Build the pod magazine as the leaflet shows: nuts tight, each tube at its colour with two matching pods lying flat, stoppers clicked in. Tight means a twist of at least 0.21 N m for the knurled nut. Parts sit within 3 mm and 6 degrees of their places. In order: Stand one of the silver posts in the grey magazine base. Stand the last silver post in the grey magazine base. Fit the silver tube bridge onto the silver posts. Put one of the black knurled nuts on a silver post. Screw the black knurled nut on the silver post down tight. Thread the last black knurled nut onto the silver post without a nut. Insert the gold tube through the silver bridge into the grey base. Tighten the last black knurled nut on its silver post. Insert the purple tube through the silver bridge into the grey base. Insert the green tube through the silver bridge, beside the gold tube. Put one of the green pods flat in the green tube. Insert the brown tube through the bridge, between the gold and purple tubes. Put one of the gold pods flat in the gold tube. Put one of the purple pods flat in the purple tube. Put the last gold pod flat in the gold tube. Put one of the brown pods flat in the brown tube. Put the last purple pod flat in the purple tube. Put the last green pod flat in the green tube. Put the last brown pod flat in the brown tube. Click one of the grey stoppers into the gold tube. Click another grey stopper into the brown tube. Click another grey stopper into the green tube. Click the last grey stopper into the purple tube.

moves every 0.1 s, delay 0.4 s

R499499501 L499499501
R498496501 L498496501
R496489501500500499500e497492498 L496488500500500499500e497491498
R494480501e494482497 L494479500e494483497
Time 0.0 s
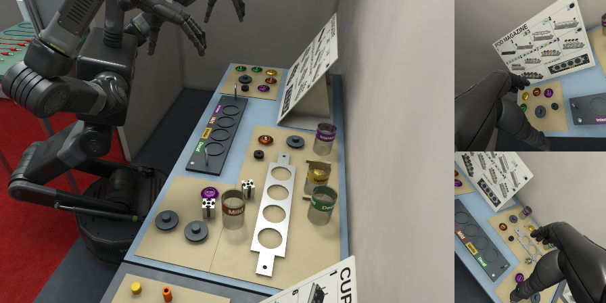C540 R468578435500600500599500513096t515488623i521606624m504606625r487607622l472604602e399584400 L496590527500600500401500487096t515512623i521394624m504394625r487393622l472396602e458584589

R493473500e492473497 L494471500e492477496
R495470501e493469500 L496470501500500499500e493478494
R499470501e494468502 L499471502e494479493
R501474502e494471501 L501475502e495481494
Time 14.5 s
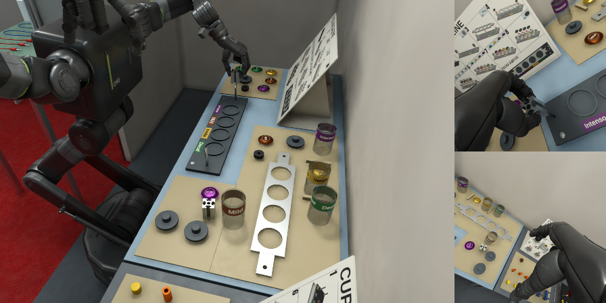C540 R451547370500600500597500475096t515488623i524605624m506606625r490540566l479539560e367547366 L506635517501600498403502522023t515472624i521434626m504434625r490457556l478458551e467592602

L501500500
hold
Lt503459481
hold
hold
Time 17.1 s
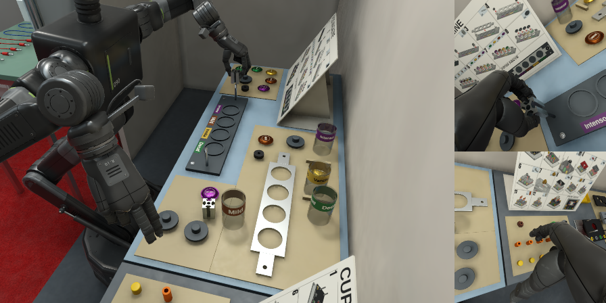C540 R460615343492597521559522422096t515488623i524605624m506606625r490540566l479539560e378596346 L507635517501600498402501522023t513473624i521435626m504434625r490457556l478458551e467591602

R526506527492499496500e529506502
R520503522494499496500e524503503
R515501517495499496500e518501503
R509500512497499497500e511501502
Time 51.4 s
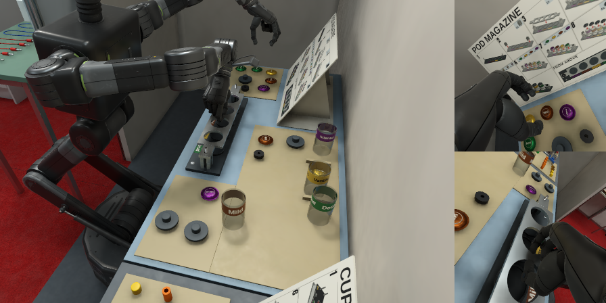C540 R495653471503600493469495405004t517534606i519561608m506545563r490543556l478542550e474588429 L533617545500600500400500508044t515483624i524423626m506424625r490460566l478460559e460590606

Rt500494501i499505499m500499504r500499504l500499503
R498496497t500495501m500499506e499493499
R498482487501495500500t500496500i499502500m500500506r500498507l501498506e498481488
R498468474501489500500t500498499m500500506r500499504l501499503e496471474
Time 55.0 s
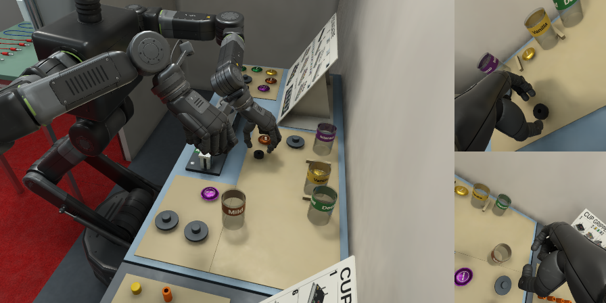C540 R490607375500600500591500459015t517526606i517568607m506544574r490541566l479539559e399574348 L523654436500600500403500524044t515483624i524423626m506424625r490460566l478460559e501597522

hold
hold
L499508502
L499517502
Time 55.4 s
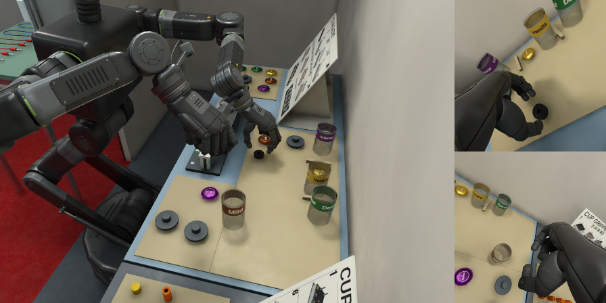C540 R490607375500600500591500459015t517526606i517568607m506544574r490541566l479539559e399574348 L523654436500600500403500524044t515483624i524423626m506424625r490460566l478460559e501597522

L499518502
L499512501
hold
hold
hold
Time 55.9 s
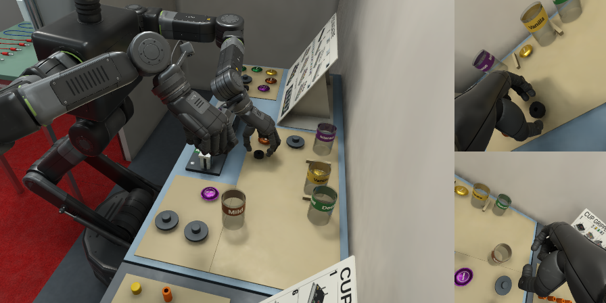C540 R490607375500600500591500459015t517526606i517568607m506544574r490541566l479539559e399574348 L523658436500600500403500524044t515483624i524423626m506424625r490460566l478460559e501599522

hold
L500499501
Lt500495500i500506499m500505500
Li500506499
Li500505500
Lt500497500i500503500m500505500
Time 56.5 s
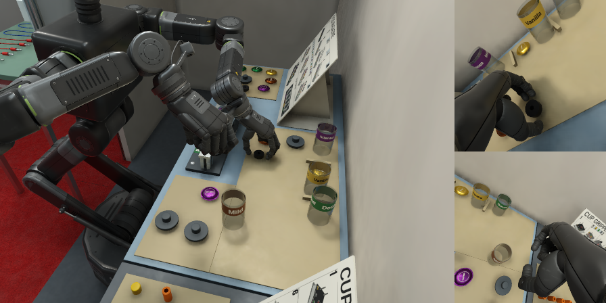C540 R490607375500600500591500459015t517526606i517568607m506544574r490541566l479539559e399574348 L523660436500600500403500524044t515483624i524423626m506424625r490460566l478460559e501601522

Lt500497500i500503500
Li500504500m500505500
Lt500497500i500504500m500505500
Lt500497500i500504500m500505500
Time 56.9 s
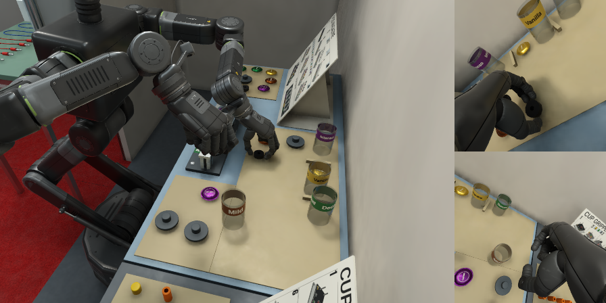C540 R490607375500600500591500459015t517526606i517568607m506544574r490541566l479539559e399574348 L523661436500600500403500524034t515478624i524429625m506429625r490460566l478460559e501601522

Lt500501500i500504500m501500500
Li500504500m500499500
L499497501t500497500i499500500m500502499
L499493501t501489498i499502499m499506498r500500498l501500499
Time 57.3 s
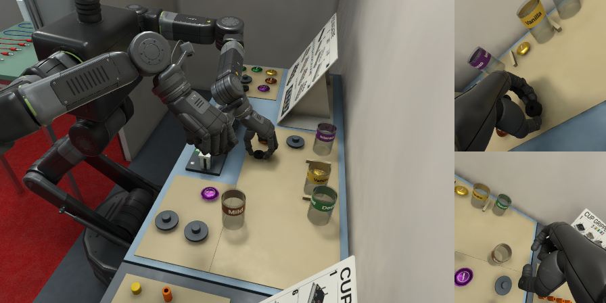C540 R490607375500600500591500459015t517526606i517568607m506544574r490541566l479539559e399574348 L523661436500600500403500524027t515476624i524434625m506434625r490460566l478460559e501601521

L499482501t501488498r500500497l501500497
L500469501t501491498
L500469501t501490498i500504499r500500497e501482500
L499482501t501489498i500505499m500506498r500500497l501500498
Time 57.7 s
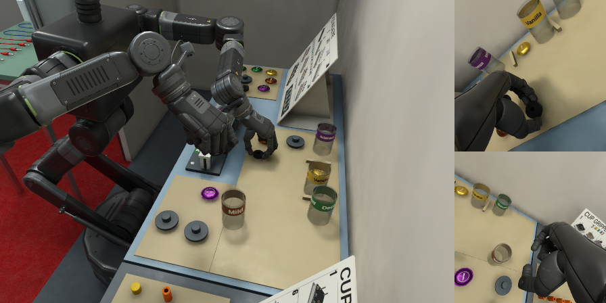C540 R490607375500600500591500459015t517526606i517568607m506544574r490541566l479539559e399574348 L523660436500600500403500524027t515477624i523435625m506435625r490460566l478460559e501601521

Ll501500498
Lt500488498i499506499m500507498r500500497l500500498
Lt500488497l500500498
hold
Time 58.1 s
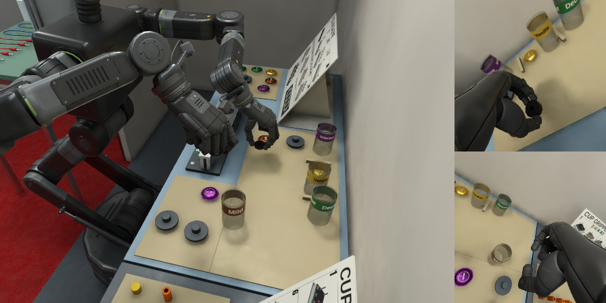C540 R490607376500600500591500459015t517526606i517568607m506544574r490541566l479539559e399574348 L523650436500600500403500524025t515475624i523435625m506435625r490460562l479460556e501596522

Lr500499498l500499498
L499498502
hold
L500499503r500499499l500499499
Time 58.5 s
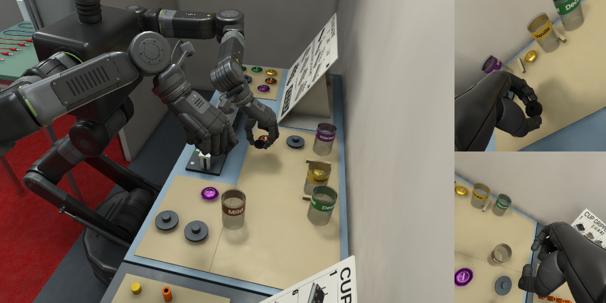C540 R490607375500600500591500459015t517526606i517568607m506544574r490541566l479539559e399574348 L523650436500600500403500524024t515475624i523435625m506435625r490460559l479460554e501595522

L500499502
hold
Lr499499499l500499499
L497497500
